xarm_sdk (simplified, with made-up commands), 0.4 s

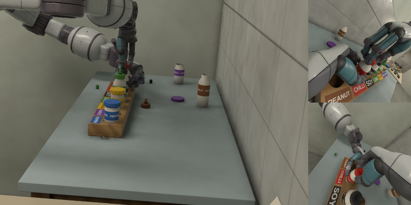R 591 350 150, -1 -1 -100, 4 100 -1, 26, tips 21 35 153, 34 81 154, 9 81 155. L 591 357 79, -10 -95 -31, -99 11 0, 41, tips 21 -27 153, 34 -88 154, 9 -89 154. Base. Camera 1040 -1432 554, -17 94 -29, 98 20 7
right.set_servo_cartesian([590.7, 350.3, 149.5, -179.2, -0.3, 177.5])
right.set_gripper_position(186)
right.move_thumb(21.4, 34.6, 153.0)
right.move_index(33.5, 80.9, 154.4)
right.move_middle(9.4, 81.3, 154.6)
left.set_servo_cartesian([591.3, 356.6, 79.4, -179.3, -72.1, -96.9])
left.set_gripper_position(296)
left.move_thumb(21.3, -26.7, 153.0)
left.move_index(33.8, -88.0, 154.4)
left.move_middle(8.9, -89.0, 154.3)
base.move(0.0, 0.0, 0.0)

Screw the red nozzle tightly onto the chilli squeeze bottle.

right.set_servo_cartesian([589.9, 350.6, 148.7, -179.4, -0.3, 148.8])
right.set_gripper_position(82)
right.move_thumb(23.6, 61.4, 144.2)
right.move_index(31.6, 68.2, 150.6)
right.move_middle(8.6, 66.4, 148.7)
left.set_servo_cartesian([591.3, 356.9, 79.2, -179.2, -72.1, -96.9])
left.set_gripper_position(189)
left.move_thumb(23.0, -50.8, 147.1)
left.move_index(32.3, -75.6, 152.3)
left.move_middle(8.3, -76.5, 150.6)
base.move(-0.1, 0.0, 0.0)
